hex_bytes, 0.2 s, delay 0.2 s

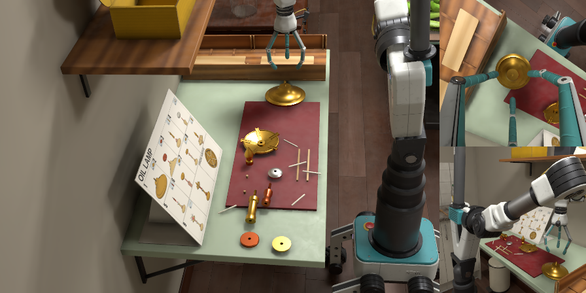R 131 1161 1788, 1 100 0, -13 0 -99, 77, tips 0 -44 200, 40 22 200, -40 23 200. Base. Camera 2134, -6 65 76, 100 10 0

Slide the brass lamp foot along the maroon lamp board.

7EE8048A7800800800B0280081C8057F07F88058107F8805800800800
